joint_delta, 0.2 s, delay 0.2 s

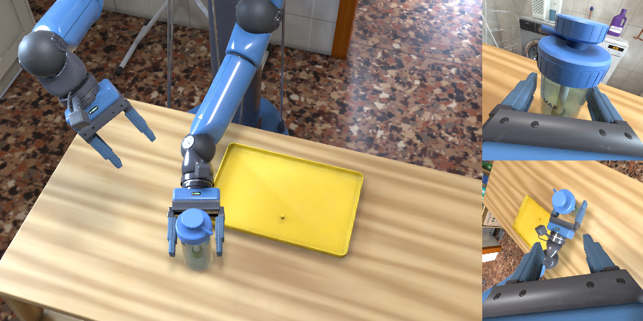R joints -18 48 61 33 -95 158, 660 99 267, 1 57 -82, 73 -56 -39, 66. L joints -8 21 45 -112 -31 -60, 719 235 70, 92 35 -18, 36 -93 0, 82. Torso joints 785. Camera 1197 513 1097, -56 -21 -80, -35 94 0

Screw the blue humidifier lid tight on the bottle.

L499495510511502489512
